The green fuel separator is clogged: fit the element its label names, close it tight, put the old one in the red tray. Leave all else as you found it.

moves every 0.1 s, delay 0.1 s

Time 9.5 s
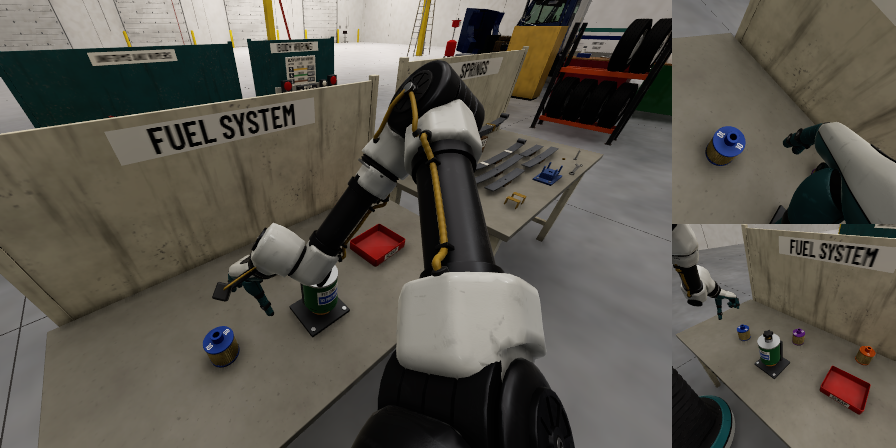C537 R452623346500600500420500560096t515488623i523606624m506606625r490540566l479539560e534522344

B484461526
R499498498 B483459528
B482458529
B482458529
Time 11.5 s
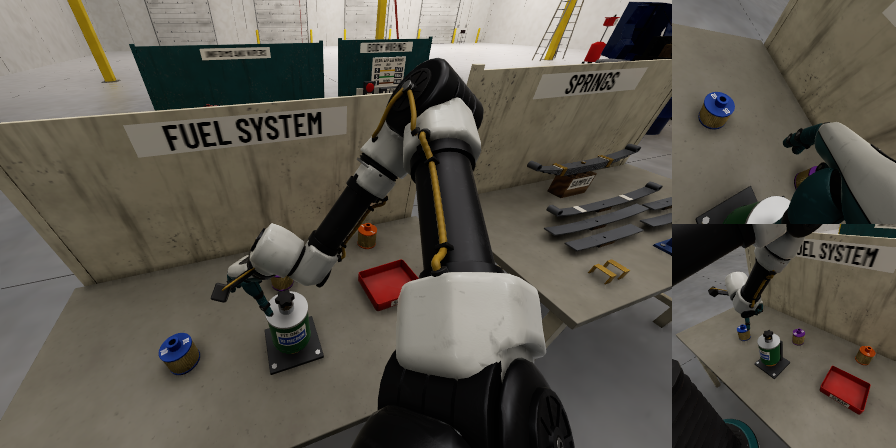C537 R452622345500600500420500560096t515488623i523606624m506606625r490540566l479539560e531521342

hold
hold
hold
hold
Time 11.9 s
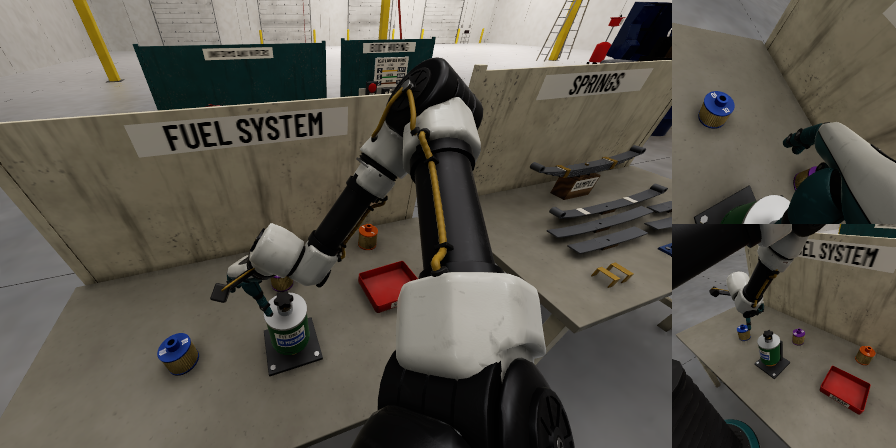C537 R452622345500600500420500560096t515488623i523606624m506606625r490540566l479539560e532521342

hold
R504500502500504500500t500502501i500497501m500498500
R508501505500510500500t500512501i500485501m500488500
R516502511500520500500t500511501
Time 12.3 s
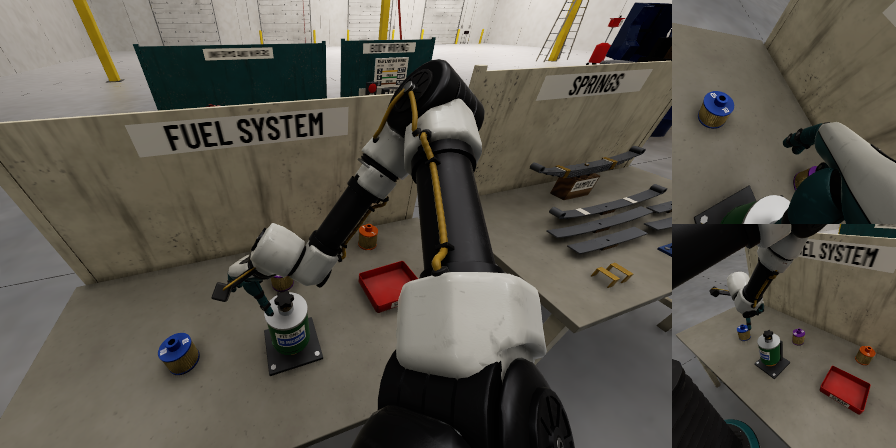C537 R453623346500600500422500563096t515489623i523603625m506605625r490540566l479539560e533522342

R522503516500528500500t500513501i501489500m500488500
R527504520501533500500t500512500i501490500m500488500
R526505520501533499500t500512500i500496500m500488500
R521504515500526499500t500504500i500496500m500495500
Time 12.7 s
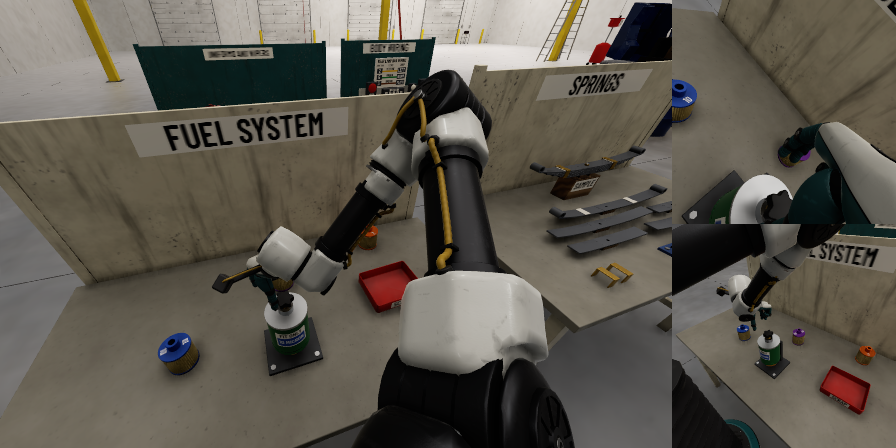C537 R462625353499600500450500587065t515506625i524586626m506588625r490540566l479539560e536525343

R513502510500517499500t500504500i500496500m500496500
R506500504500509500500t500503500i500498500
R502499501t500514499i499494500m500493499r500500498l500500498
Rt500503500i500498500m500498500r500500499l501500500
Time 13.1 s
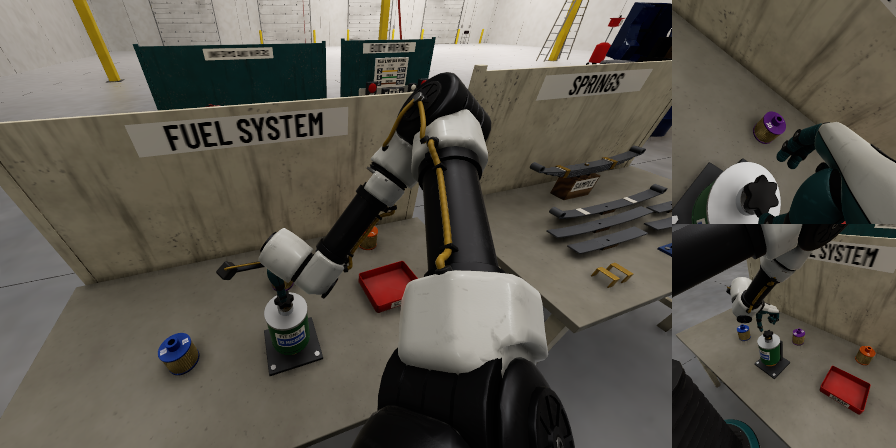C537 R467626357499600500470500595055t515512625i524582626m506582625r490540566l479539560e536525343

Rt500498500i500500499m500501500r500500501
Rr500500501l500500501
Ri500501500
hold
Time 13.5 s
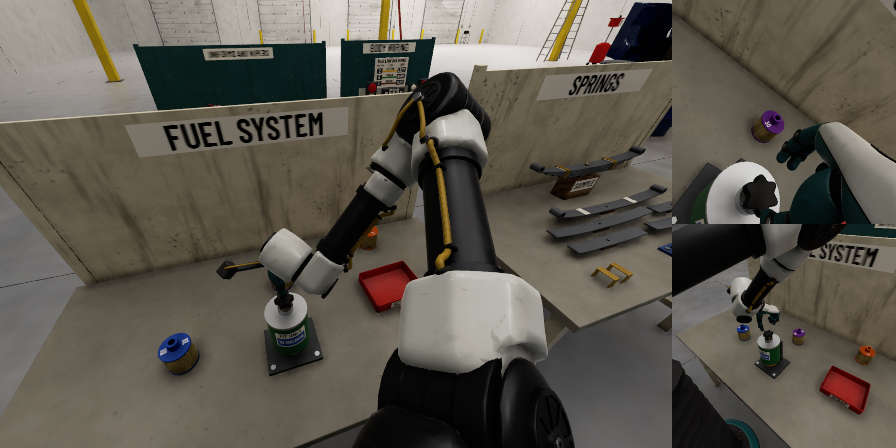C537 R467626357499600500470500595053t515513625i524581625m506581625r490540566l479539560e536525343

R499498498t500499500
R499497498
hold
R499498498
hold
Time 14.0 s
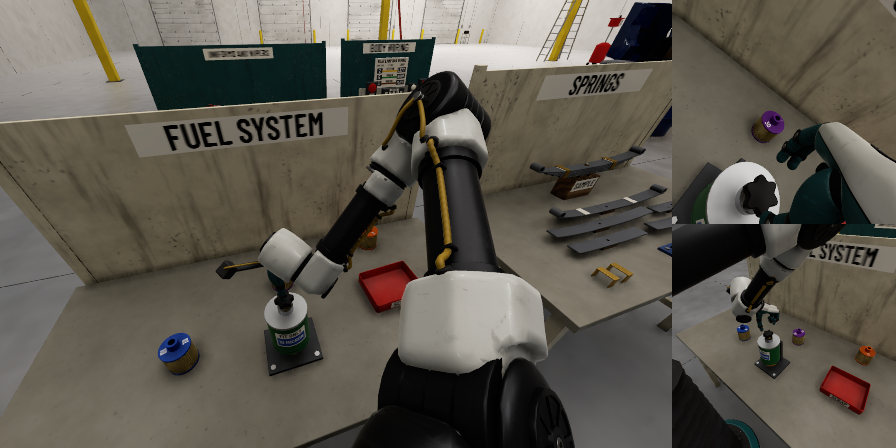C537 R467625357499600500470500595054t515512625i524581625m506582625r490540566l478539560e536525343

hold
R500502499t500501500i500499500m500499500
R500506499501499499500
R500513498
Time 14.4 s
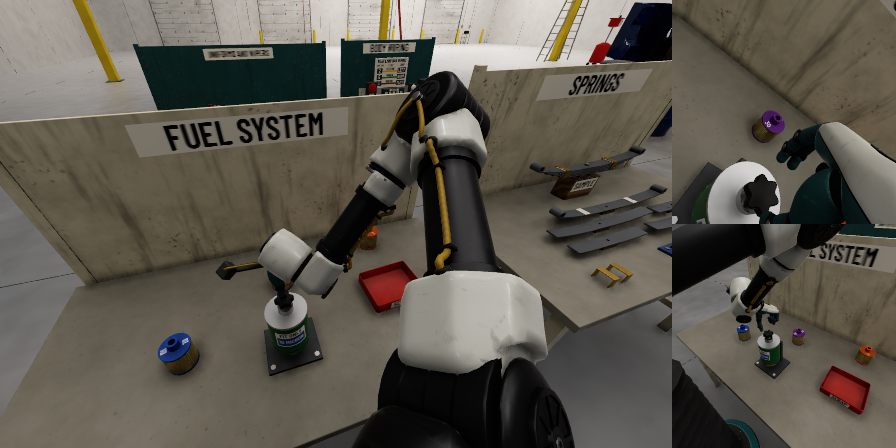C537 R467627357500600500469500595053t515513625i524581625m506581625r490540566l478539560e535525343

R500518498
R500521498
R500520499
R499515499
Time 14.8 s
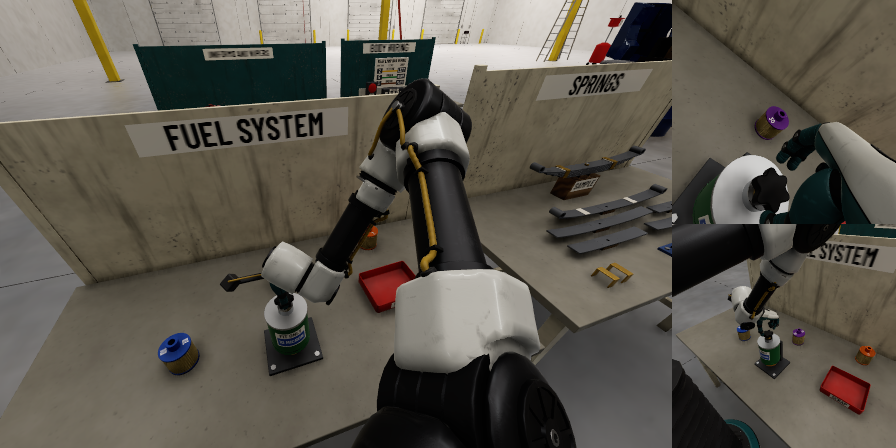C537 R467633356500600500469500595052t515513625i524580625m506581625r490540566l478539560e531527344

R499509499
R499503498
hold
R500499499
